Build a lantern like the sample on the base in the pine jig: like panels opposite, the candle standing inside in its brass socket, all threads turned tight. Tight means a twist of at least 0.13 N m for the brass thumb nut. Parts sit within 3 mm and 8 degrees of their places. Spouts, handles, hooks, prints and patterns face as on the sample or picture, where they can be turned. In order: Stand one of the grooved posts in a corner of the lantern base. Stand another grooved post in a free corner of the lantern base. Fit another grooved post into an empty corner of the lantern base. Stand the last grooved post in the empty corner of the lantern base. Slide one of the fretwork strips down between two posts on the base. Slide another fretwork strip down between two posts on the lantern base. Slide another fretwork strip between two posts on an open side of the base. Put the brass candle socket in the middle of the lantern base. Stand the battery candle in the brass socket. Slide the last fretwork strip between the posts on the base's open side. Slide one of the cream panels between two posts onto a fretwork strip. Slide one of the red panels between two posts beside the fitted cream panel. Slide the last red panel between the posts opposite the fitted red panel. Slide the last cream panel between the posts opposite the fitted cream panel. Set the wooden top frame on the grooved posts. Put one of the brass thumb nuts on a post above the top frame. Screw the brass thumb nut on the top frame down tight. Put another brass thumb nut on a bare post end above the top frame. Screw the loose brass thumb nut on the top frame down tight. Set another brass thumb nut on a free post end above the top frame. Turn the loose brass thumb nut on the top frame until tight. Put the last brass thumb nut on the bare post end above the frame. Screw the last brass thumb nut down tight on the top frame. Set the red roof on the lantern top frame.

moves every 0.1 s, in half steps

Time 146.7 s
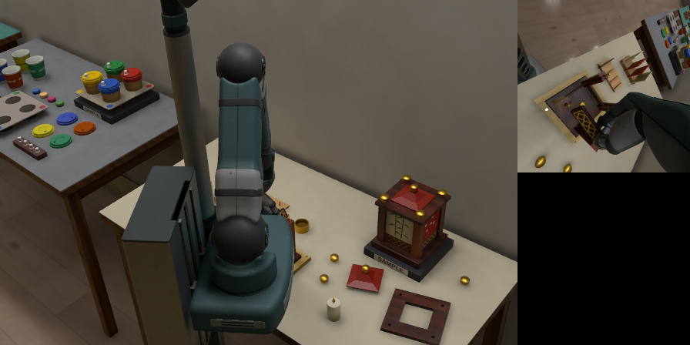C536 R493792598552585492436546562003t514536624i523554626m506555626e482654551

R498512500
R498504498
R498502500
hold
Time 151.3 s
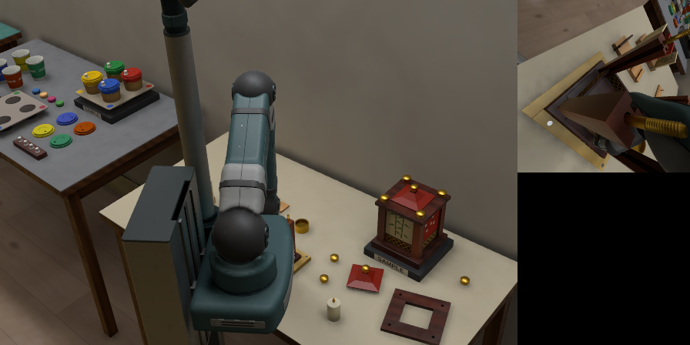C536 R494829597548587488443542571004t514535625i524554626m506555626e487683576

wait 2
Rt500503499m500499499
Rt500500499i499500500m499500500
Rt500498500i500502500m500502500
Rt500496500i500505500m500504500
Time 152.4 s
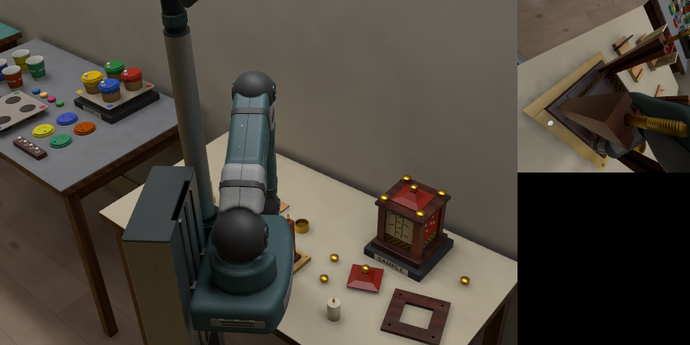C536 R494829596548587488443542571016t515531624i524563626m506562626e487683576

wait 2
R500500500
R500498500
R500480500
R500454500
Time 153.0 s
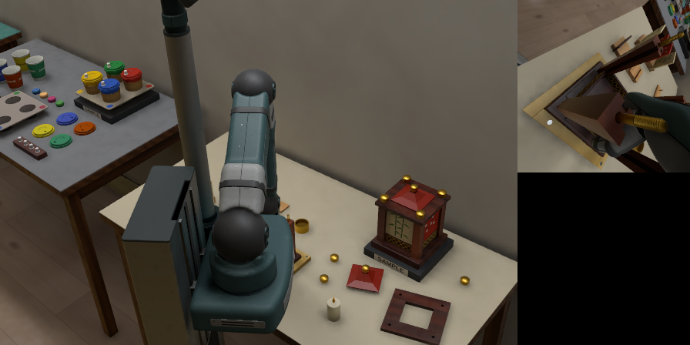C536 R494827596548587488443542571016t515531624i524563626m507562626e487681575

R500426500
R500406500
R503396508
R505396521
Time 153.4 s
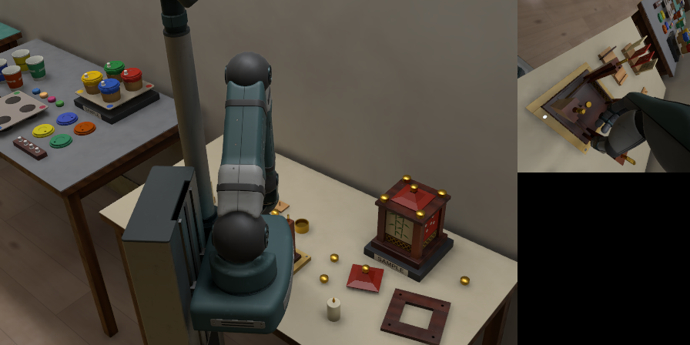C536 R494806598548587488443541571016t515531624i524563626m507562626e485665563

R509404538
R511414550500502500500
R511436546
R509458536
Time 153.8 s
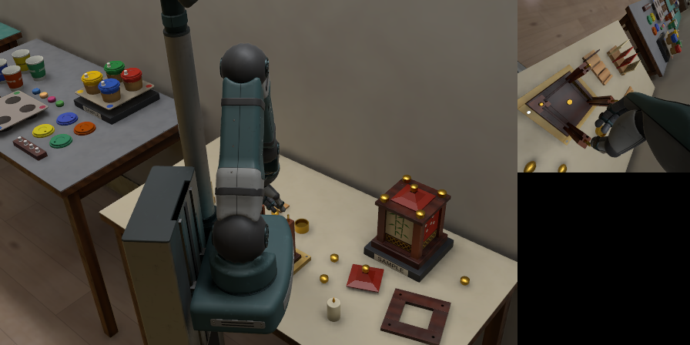C536 R496790607548587488443541571016t515531624i524563626m507562626e484655552

R505480521
R503494508
hold
hold
hold
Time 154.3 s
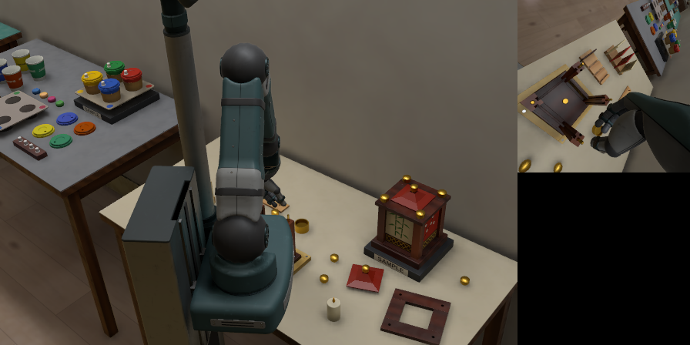C536 R497789609548587488443541571016t515531624i524563626m507562626e484655552

B496500497
B489500492
B479500485
B469501479
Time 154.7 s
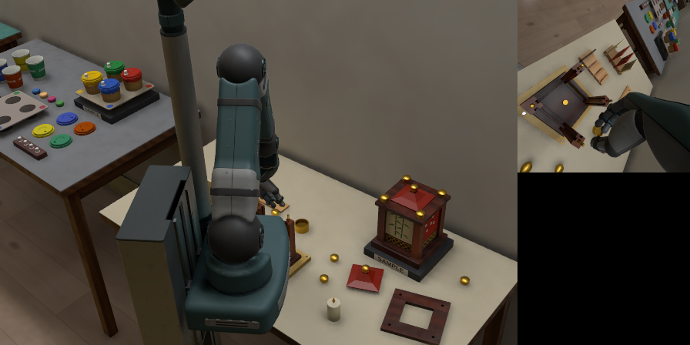C536 R495789608548587487445541572016t515531624i524563626m507562626e481655552

R498498500 B459501473
B452501468
B445502463
R500500500 B439502457
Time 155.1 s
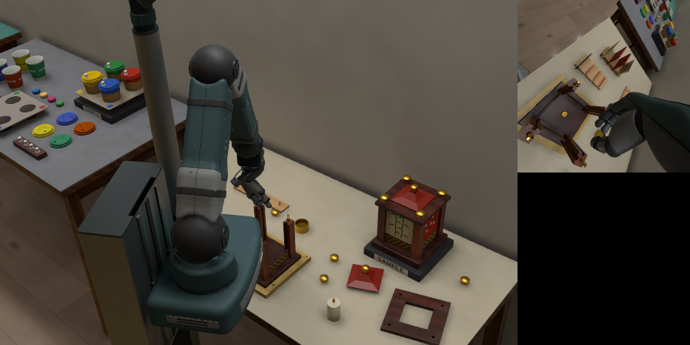C536 R485789608547587482452541577016t515531624i524563626m507562626e466655553

B435503456
R500500500 B431503453
B430503452
B430503452
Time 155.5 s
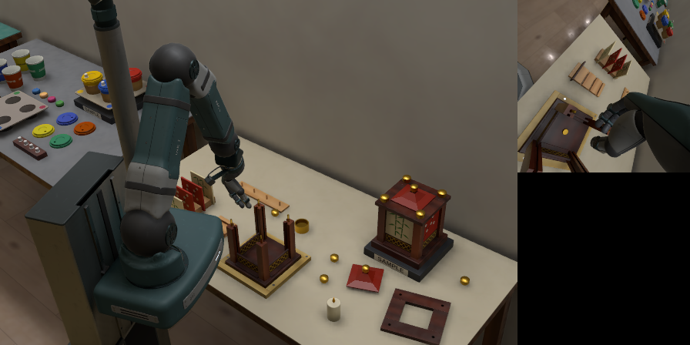C536 R471789609544587476463541583016t515531624i524563626m507562626e445655558

B431503452
B433503454
B437503457
B442502460
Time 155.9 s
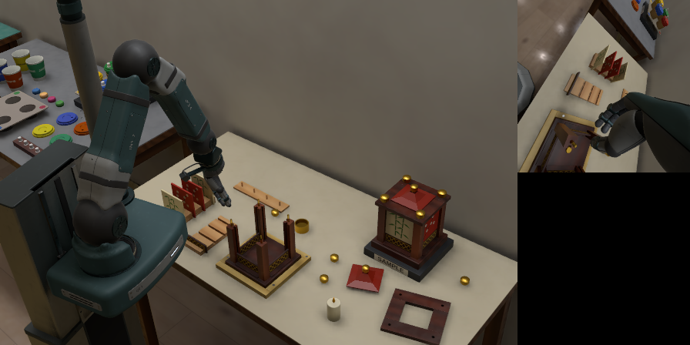C536 R459789612541587471474542587016t515531624i524563626m507562626e424655565

B449502466
B456502470
B465501476
B474501483
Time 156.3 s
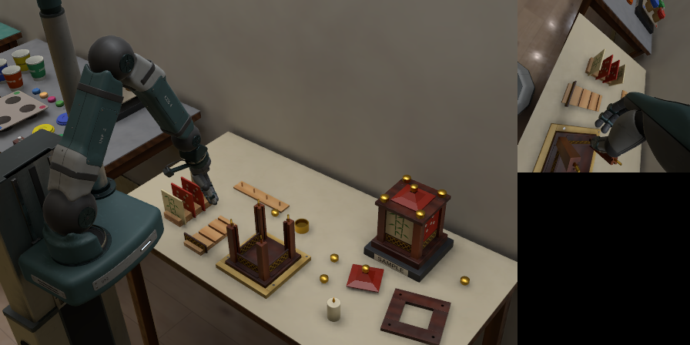C536 R449789616537587467483542589016t515531624i524563626m507562626e411655571

R500500500 B484501489
hold
hold
hold
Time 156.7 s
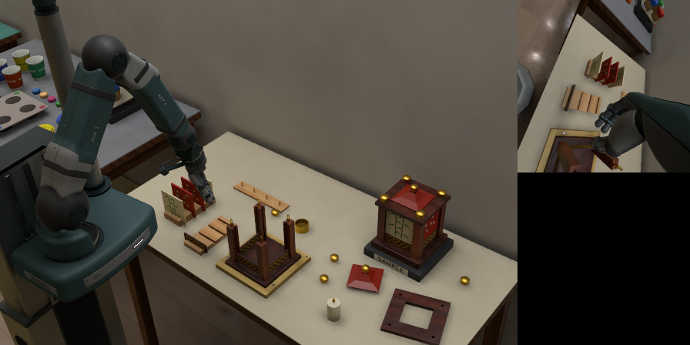C536 R447789617537587466485542590016t515531624i524563626m507562626e408655573

hold
hold
hold
hold
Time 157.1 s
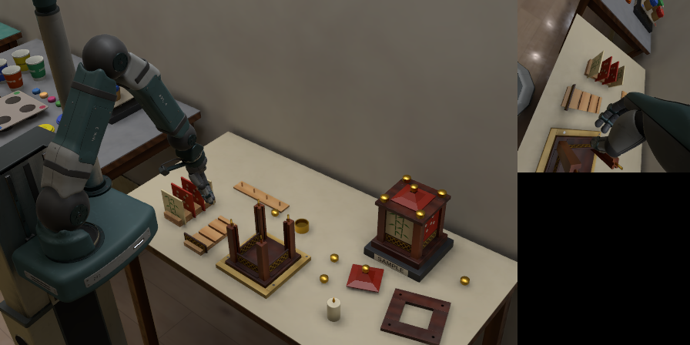C536 R447789617537587466485542590016t515531624i524563626m507562626e409655573

R512508518504506501500t500488500i500511500m500512500 B500500500
R527518538506514501500t500478500i500521500m500522500
R542530559510522503500
R552536570514528504500
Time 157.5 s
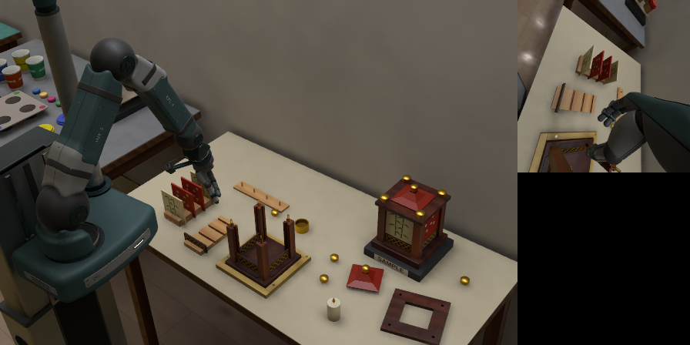C536 R452792624532588466493538592052t515514625i524580626m507581626e412659578

R558540575516532502500
R560540575518532503500
R565542568518534503500
R571542557520536505500
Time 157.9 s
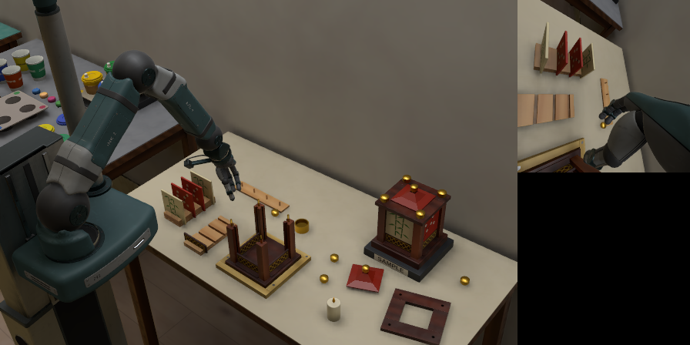C536 R465801639522593470514527595059t515509624i524583626m507584626e421672586

R579544544520540505500
R586544531521542505500
R591546515522544503500
R595544502522546503500
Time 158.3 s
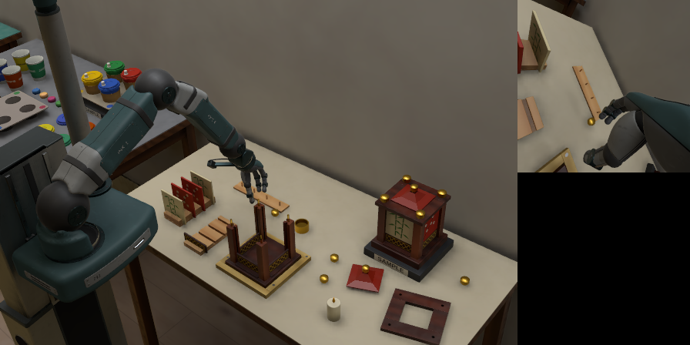C536 R482811646510597478542516589059t515509624i524583626m507584626e430686589

R597542488522546503500
R598542478522544503500
R595540471520542503500
R589538470520538503500
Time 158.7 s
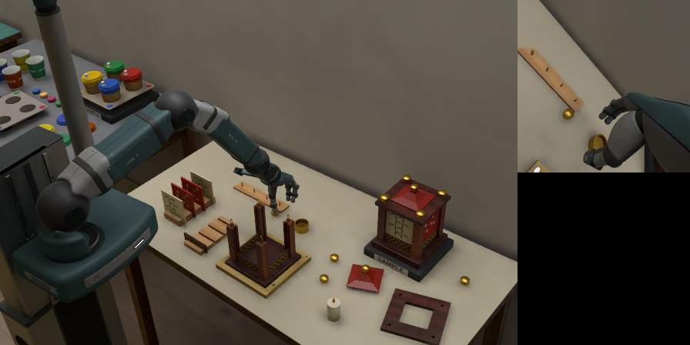C536 R502820643502600491568506573059t515509624i524583626m507584626e440699586

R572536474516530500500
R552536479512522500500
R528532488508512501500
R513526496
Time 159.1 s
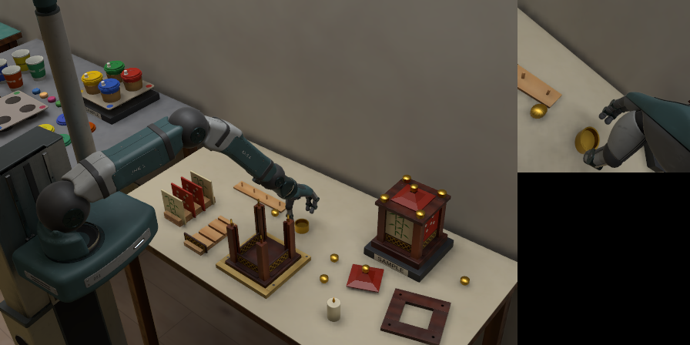C536 R513827640499600500579501561059t515509624i524583626m507584626e445709584

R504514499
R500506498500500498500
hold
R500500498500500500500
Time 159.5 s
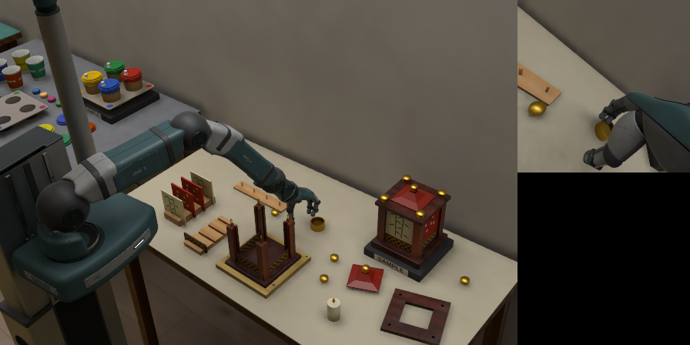C536 R513829640500600500580500561059t515509624i524583626m507584626e446711584

hold
hold
hold
R500490500
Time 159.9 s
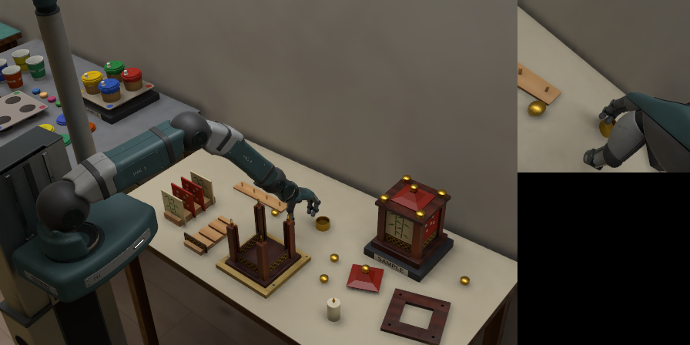C536 R513829640500600500580500561059t515509624i524583626m507584626e446711584

R500482500
R498480500
R498486500
R500492500
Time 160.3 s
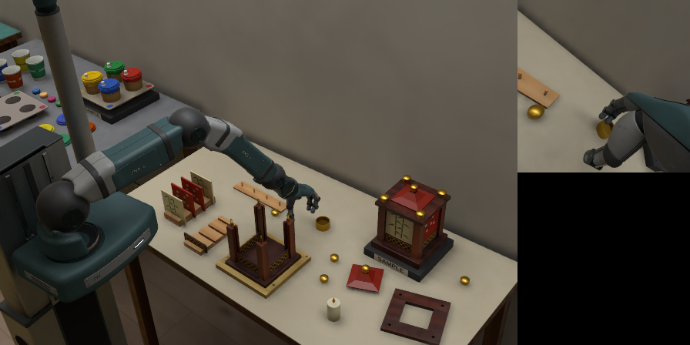C536 R513826640500600500580500561059t515509624i524583626m507584626e445708583

R500496500
hold
hold
B501500500
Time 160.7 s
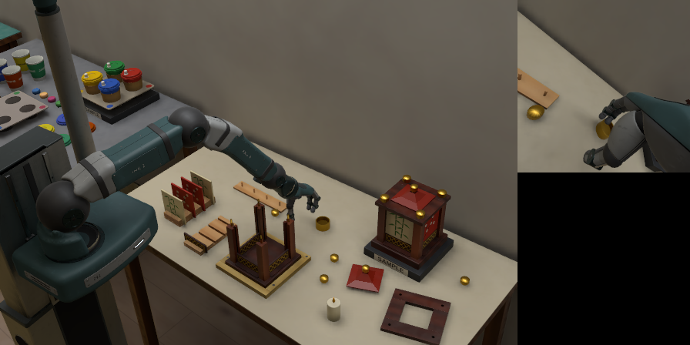C536 R513826640500600500580500561059t515509624i524583626m507584626e445708583

B510500497
B523500491
B533500485
B533499484
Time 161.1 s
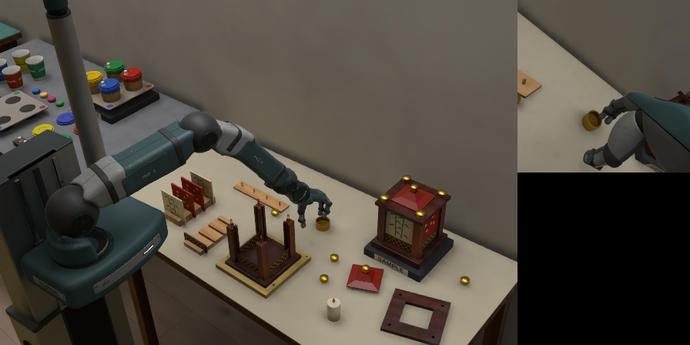C536 R524826630500600500581500559059t515509624i524583626m507584626e452708577

B521500489
hold
hold
hold
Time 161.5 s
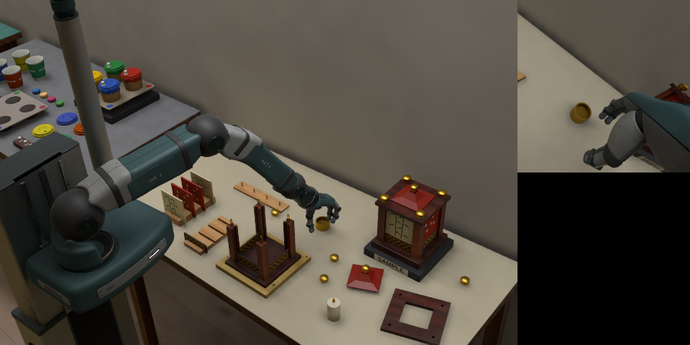C536 R527825626500600500582500557059t515509624i524583626m507584626e457708572

hold
hold
hold
R502498516500498500500 B500500500
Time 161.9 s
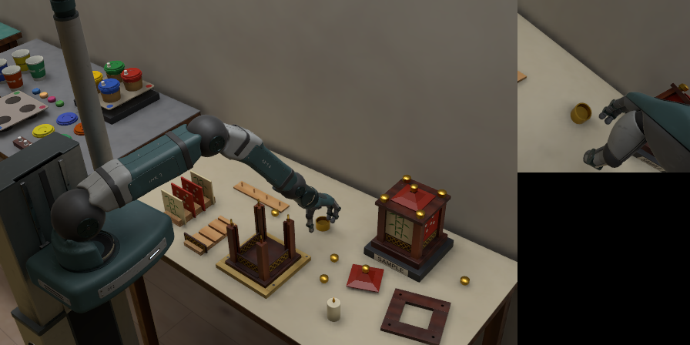C536 R527826627500600500582500558059t515509624i524583626m507584626e457708572

R505498535500496500500
R506496555500494500500
R507496564500492500500
R506506553
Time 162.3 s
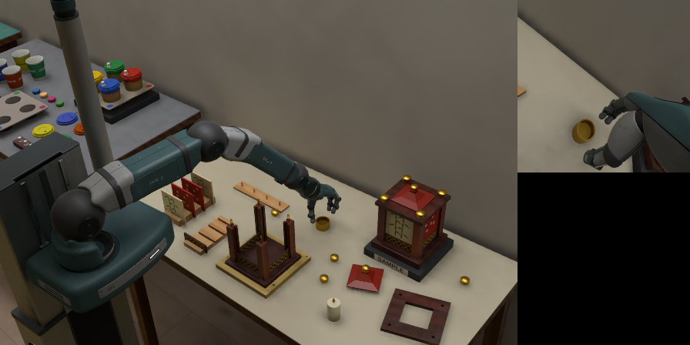C536 R529825638500600499579501562059t515509624i524583626m507584626e456714576

R503516537500496498500
R501520518
R501518506
R500510502
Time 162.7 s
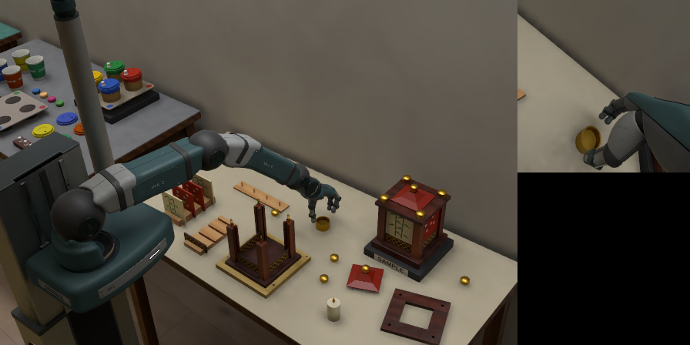C536 R529829641500600500578500563059t515509624i524583626m507584626e455721577

R498504500500500500500
hold
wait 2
R500510500
R500520500
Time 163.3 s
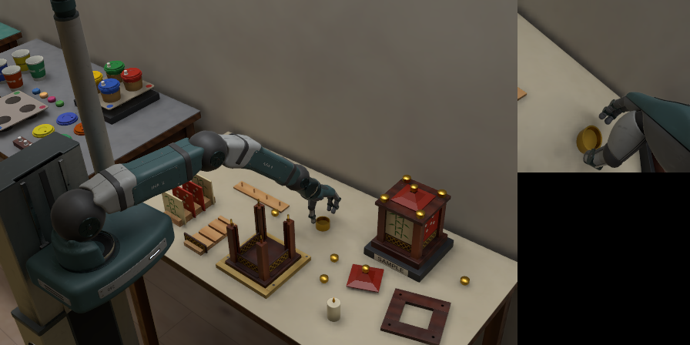C536 R529830642500600500578500563059t515509624i524583626m507584626e455722577

R500528500
R500530498
R500522498
R500514500
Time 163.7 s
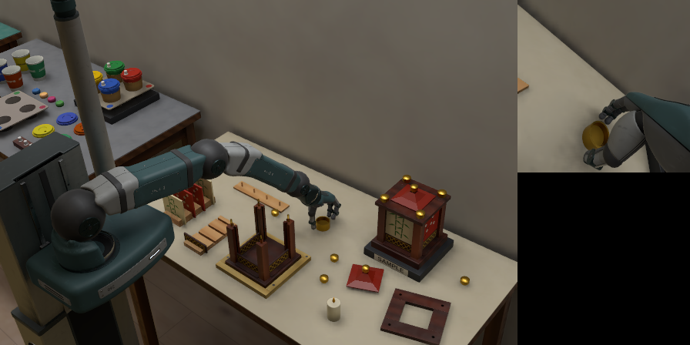C536 R529836641500600500578500563059t515509624i524583626m507584626e455728577

R500506500
hold
hold
Rt500507500i500494500m500494500
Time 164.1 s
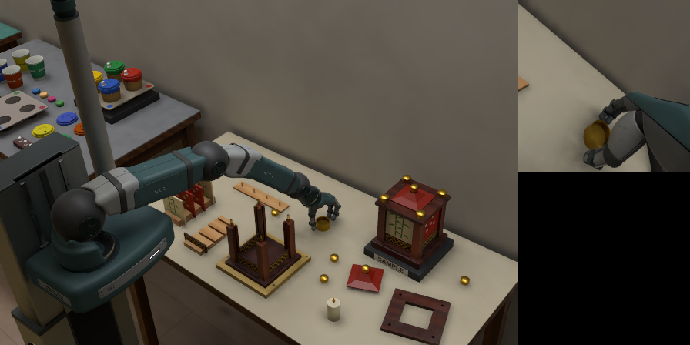C536 R529836641500600500578500563059t515510624i524583626m507584626e455729577

Rt500513500i500488500m500488500
Rt500512500i500488500m500487500
Rt500511500m500489500
Rt500500499i499499499m500499499
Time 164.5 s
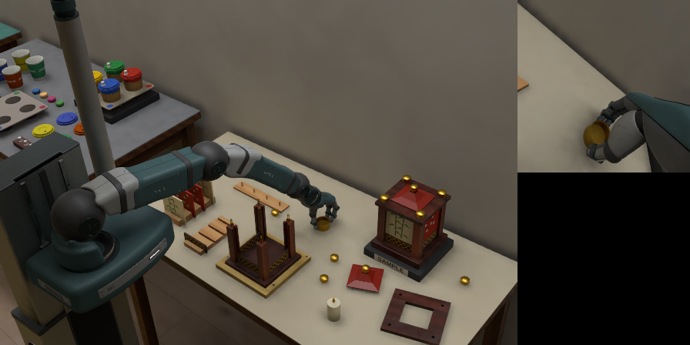C536 R529836642500600500578500563040t515518625i524573626m507573626e455729577

Rt501505499i499498499m499498498
Rt501508498i499496499m499497498
hold
Rt500508499m500496499
hold
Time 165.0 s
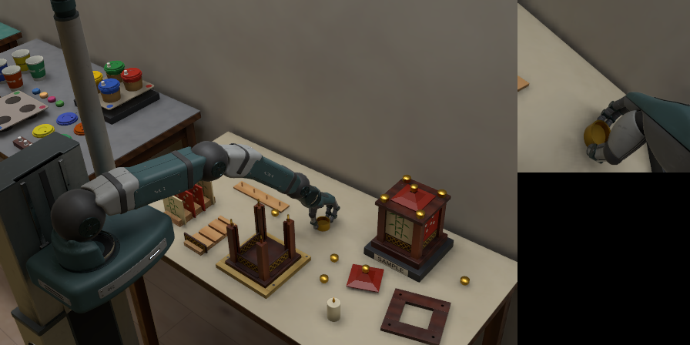C536 R529837641500600500578500563040t515519624i524573625m506574625e455729577

hold
R498474500
R496446497
R489416492
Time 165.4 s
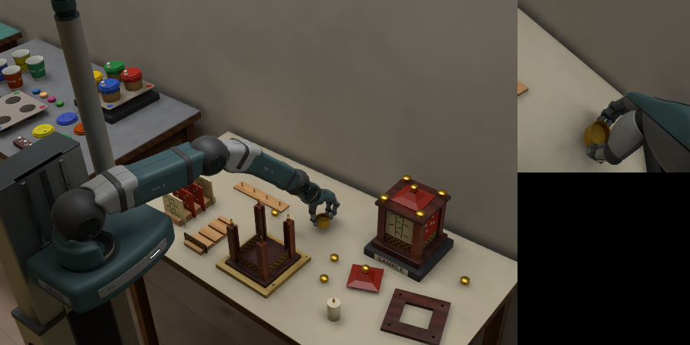C536 R529833641500600500578500563040t515519624i524573625m506574625e455723577

R480400483
R466396471
R451406459
R439420449
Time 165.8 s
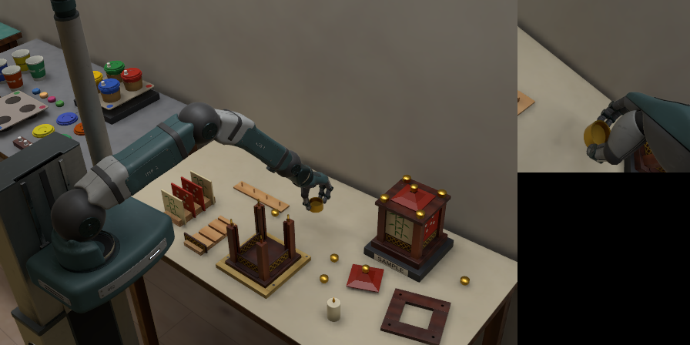C536 R524814637501600500578499563040t515519624i524573625m506574625e452698575

R430434441
R422444436
R421452434
R419456432
